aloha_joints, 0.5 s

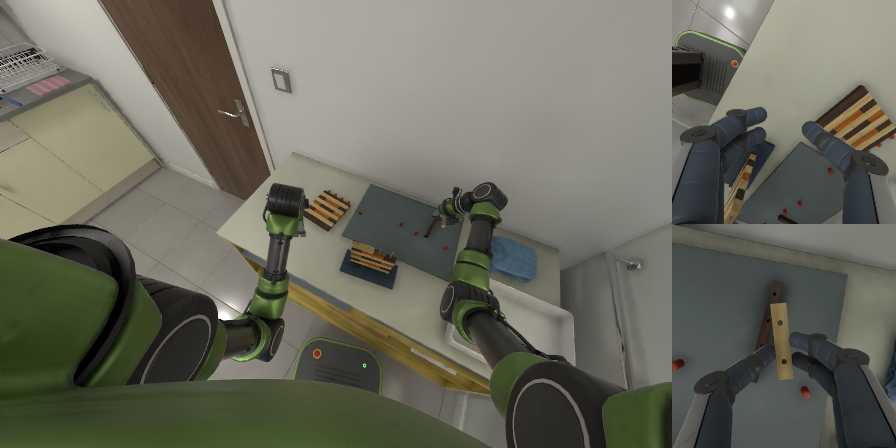R joints 13 29 74 35 -94 78, 689 -306 88, 28 -13 -95, -4 -99 12, 12, tips 0 -15 145, 12 13 147, -12 13 147. L joints -3 2 131 -11 -94 -167, 480 220 190, 0 0 -100, 97 26 0, 35, tips 0 27 145, 12 -25 146, -12 -25 147. Torso joints 713. Base. Camera 103 14 835, 53 11 -84, 21 -98 0
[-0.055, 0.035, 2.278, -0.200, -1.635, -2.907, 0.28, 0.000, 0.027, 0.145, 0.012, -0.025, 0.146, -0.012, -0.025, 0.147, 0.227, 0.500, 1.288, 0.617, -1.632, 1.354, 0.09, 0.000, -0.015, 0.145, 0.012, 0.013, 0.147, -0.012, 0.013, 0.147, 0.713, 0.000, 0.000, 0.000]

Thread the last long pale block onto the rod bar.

[-0.055, 0.035, 2.279, -0.200, -1.635, -2.907, 0.28, 0.000, 0.027, 0.145, 0.012, -0.026, 0.146, -0.012, -0.026, 0.146, 0.096, 0.503, 1.284, 0.294, -1.883, 0.629, 0.00, 0.000, -0.011, 0.144, 0.012, 0.009, 0.145, -0.012, 0.009, 0.146, 0.713, 0.000, 0.000, -0.001]
